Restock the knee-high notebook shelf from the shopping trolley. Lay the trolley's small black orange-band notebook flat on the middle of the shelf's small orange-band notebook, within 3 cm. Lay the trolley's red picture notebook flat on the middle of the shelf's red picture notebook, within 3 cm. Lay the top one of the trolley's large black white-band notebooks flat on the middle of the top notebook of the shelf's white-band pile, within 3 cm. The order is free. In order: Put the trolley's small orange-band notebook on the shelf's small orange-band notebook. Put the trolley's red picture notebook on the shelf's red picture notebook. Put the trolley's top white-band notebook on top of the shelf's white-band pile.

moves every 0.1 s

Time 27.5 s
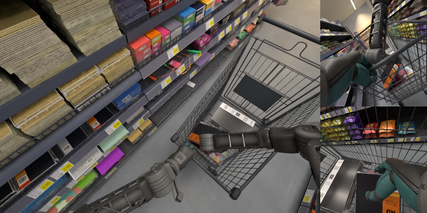C560 R586706316523569569570538439061t517522624i521603625m504593625r487591621e616605280 L530666283524594525435535433000t516451621i522437625m505436625r487435621e421636215 E480560

R501494501500497508500i500486501m500499501r500500501
R501492502500496513500t499501500i500489500m500503500r500504500
R501491503500494516500t500501499i500500501m500498500r500501500 L500500499
R500491505499493518500t501512497i500495501m500493499r500499500
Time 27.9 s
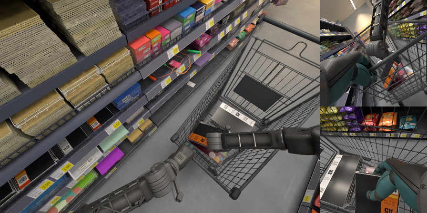C560 R586703317507571570566549443052t515524624i521591626m504591625r487589622e624598276 L530666283524594525435535433000t516451621i522437625m505436625r487435621e421636215 E480560

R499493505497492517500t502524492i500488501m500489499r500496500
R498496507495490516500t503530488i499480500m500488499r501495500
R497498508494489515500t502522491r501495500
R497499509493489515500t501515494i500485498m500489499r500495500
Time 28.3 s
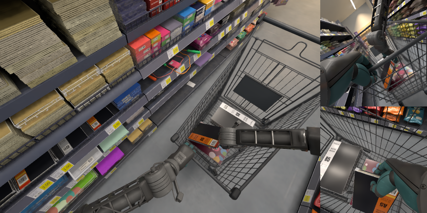C560 R584701320482574564561560448011t518552614i520578626m504579624r488584622e632590271 L530666284524594525435535433000t516452622i522437625m505436625r487435621e421636215 E480560

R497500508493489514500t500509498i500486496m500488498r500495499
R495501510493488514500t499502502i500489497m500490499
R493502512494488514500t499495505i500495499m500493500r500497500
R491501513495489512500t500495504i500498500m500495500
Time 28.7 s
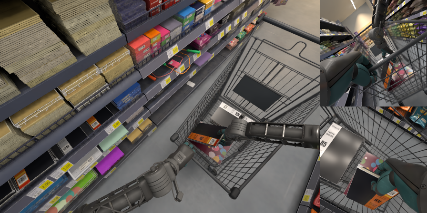C560 R583701322458575551557566450010t516550618i520575625m504575625r488579621e634586269 L530666284524594525435535433000t516452622i521437625m504436625r487435621e421636215 E480560

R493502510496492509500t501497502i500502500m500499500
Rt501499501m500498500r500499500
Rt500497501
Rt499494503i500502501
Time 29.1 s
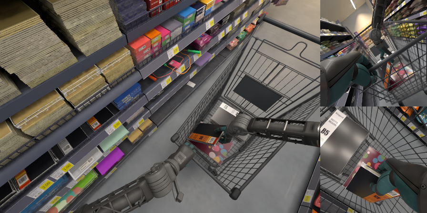C560 R581701324449573545555568452014t517546621i520577625m504575625r488578621e634586269 L530666283524594525435535433000t516452622i521437625m505436625r487435621e421636215 E480560

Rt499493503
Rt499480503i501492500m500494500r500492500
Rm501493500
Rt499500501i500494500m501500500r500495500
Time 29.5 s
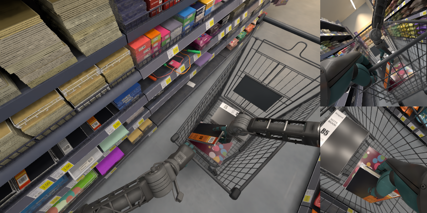C560 R581701324449573545555568452027t515530624i521572625m504571626r488572621e634586269 L530666283524594525435535433000t516452622i521437625m505436625r487435621e421636215 E480560

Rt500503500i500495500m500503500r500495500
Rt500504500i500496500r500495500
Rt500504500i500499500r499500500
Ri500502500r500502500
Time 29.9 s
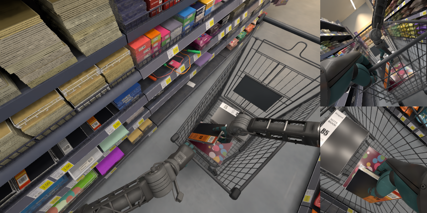C560 R581701324449573545555568452023t515533624i521568625m504574626r487568622e634586269 L530666283524594525435535433000t516452622i521437625m505436625r487435621e421636215 E480560

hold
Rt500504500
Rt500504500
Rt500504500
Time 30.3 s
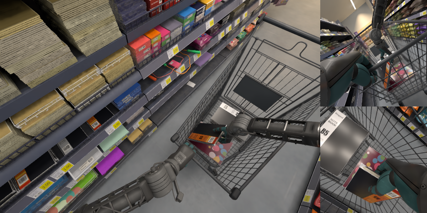C560 R581701324449573545555568452019t515538625i521571626m504574626r488571622e634586269 L530666283524594525435535433000t516452622i521437625m505436625r487435621e421636215 E480560

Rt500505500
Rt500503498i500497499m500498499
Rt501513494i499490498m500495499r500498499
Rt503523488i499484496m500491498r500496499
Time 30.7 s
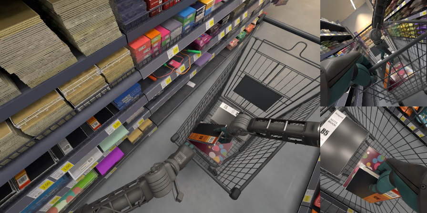C560 R581701324449573545555568452012t515543623i521570625m504572625r488571622e634586269 L530666283524594525435535433000t516452622i521437625m505436625r487435621e421636215 E480560

Rt504530483i499479494m501490497r500495499
Rt504528484
Rr500495499
hold
R500500500500499501500
Ri499480493
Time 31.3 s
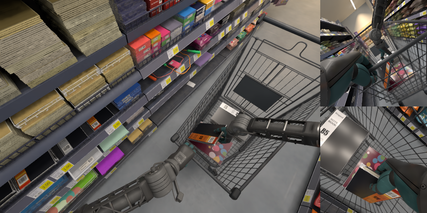C560 R581702324449573545555568452009t515545622i521569625m504570624r487570621e634586269 L530666283524594525435535433000t516452622i521437625m505436625r487435621e421636215 E480560

hold
hold
R502492497 Lt502488495i499509497m500506498r500502499
R505484494 Lt499500500i500501500m500501500r500501500
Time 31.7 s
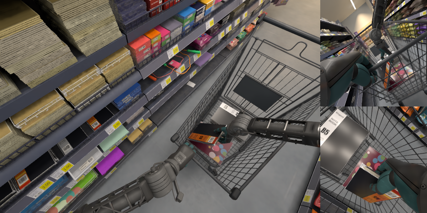C560 R581701324448573545555568452009t515545622i520569625m504570624r487570621e635585269 L530666283524594525435535433000t516452622i521437625m505436625r487435621e421636215 E480560

R510474491 Lt500502500i500498500m500498500r500498500
R513466489 Lt500504500i500496500m500496500r500496500
R515457487 Lt500518501i500489500m500489500r500490500
R516451486 Lt499534502i500474500m500481500r500478500
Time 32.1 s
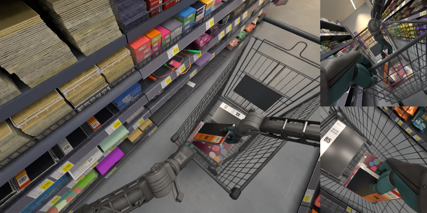C560 R586687319449573545555568452009t516545623i520569625m504570624r487569621e641576261 L530667283524594524435534433011t516457622i521432625m504431625r487431621e421636215 E480560

R514447487501501502500 Lt499542502i500467500m500469500r501475502
R511446488502501503500e515470460 L500498501t500539501i500470499m500473501r501473501
R507445490503501504500 L499488500t500526500m500478500r500480499
R504445491504501505500 L497476498t500517498
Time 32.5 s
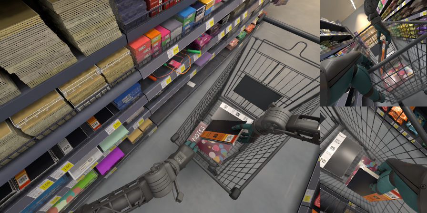C560 R591665314447570548552571453009t516545623i520569625m504570624r487569621e647563245 L530665283524594524435535433092t515504625i521395624m504399626r488399623e421636215 E480560

R502444492505501506500 L492463498500498500500r500494499
R501445493506501507500e503479455 L486456500500496500500
R500447494508501509500e501484451 L473462502501492500500
R498451495511500512500 L460473505502488499500
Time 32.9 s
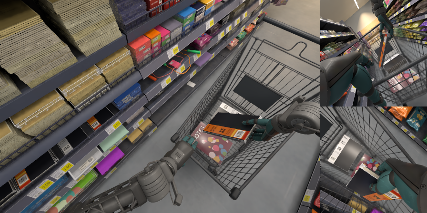C560 R591642311442561554545579458009t516545623i520569625m504569624r487569621e649554226 L524649283523594527439535429096t515512623i521394624m504394626r488393622e417633216 E480560

R496462496513500514500 L451483507502485499500
R495472498513500515500 L449487508502484499500e475494477
R495481501513500515500 L449489510502483499500e477493477
R495485503514499515500 L449489510503483499500e479493477
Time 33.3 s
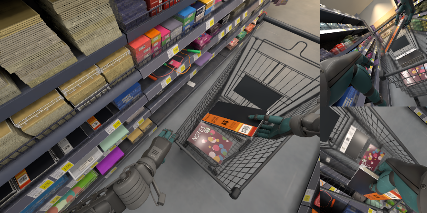C560 R589629311432538563528592474009t516545623i520569625m504569624r487569621e647552211 L503642286518592534457539418096t515512623i521394624m504394626r488393622e407631207 E480560

R494488503514499515500t503527485i500480494m499493498r501496499 L449489509503483499500e481493477
R494489502514500515500 L451490508502484500500
R493489502514500515500 L459491508502487500500
R494489503514499515500 L469493507502490500500
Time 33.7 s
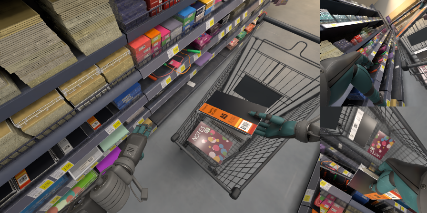C560 R586623312427510568507599493009t515545623i521568625m503569624r488569621e646560201 L483638290511591540476542412096t515512623i521394624m504394626r488393622e399628199 E480560

R495490503511499513500 L483496504501494500500
R496493502508499509500 L494499501
R498496501505500505500
hold
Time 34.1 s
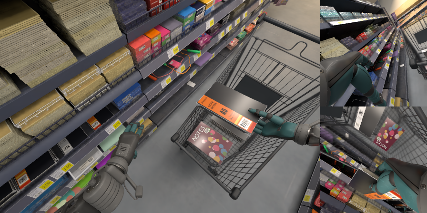C560 R584619313426492567494600505009t515545623i521568625m503569624r488569621e644571196 L478637291509591541481542412096t515512623i521394624m504394626r488393622e398627197 E480560

hold
hold
hold
hold
R500499501
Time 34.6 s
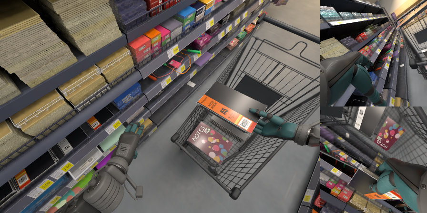C560 R584619313426492567494600506009t515544623i521568625m503569624r488569621e644571195 L478637291509591541480542412096t515512623i521394624m504394626r488393622e398627197 E480560

hold
R501499501501500501500
hold
hold
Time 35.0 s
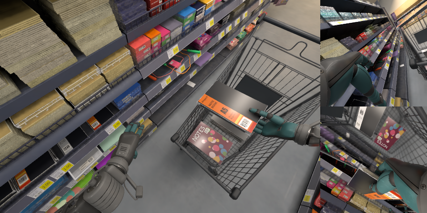C560 R584619313426491567494600506009t515544623i521568625m503569624r488569621e644572195 L478637291509591541480542412096t515512623i521394624m504394626r488393622e398627197 E480560

R499499500500500501500 B500500501
B498502508
B496507521
B494512537
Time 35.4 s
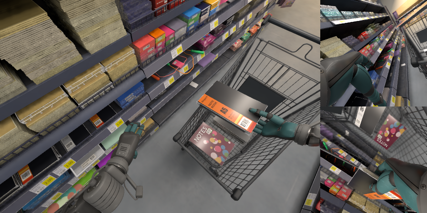C560 R584619313426491567494600506009t515544623i521568625m503569624r488569621e644572194 L479637291509591541481543412096t515512623i521394624m504394626r488393622e398627198 E480560

B492517551
B491521562
B491524570
R500500500 B491526575
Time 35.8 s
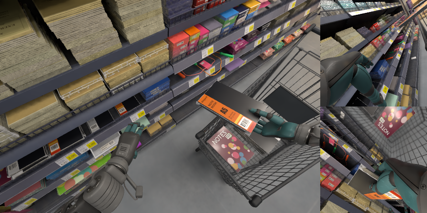C560 R584619313426491567493600506009t515544623i521568625m503569624r488569621e645572193 L478637291509591541480542412096t515512623i521394624m504394626r488393622e399627201 E480560

B492527576
B494527573
B496524567
B498521558
